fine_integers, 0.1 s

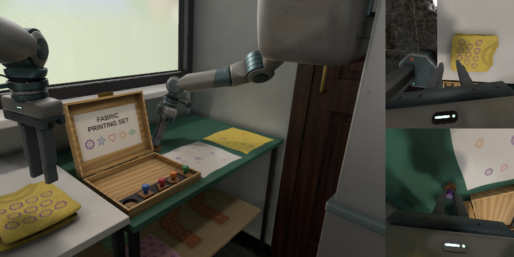R 712 -90 42, 15 31 -94, -90 44 0, 22. L 407 444 203, 0 -1 -100, 96 27 0, 40. Base. Camera -194 602 502, 66 -67 -33, -70 -71 3
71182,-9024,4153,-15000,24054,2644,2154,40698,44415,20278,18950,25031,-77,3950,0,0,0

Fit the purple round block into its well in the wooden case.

70678,-9154,8414,-14624,24274,2568,1390,40707,44421,20280,18950,25030,-66,3950,-3,-3,-2
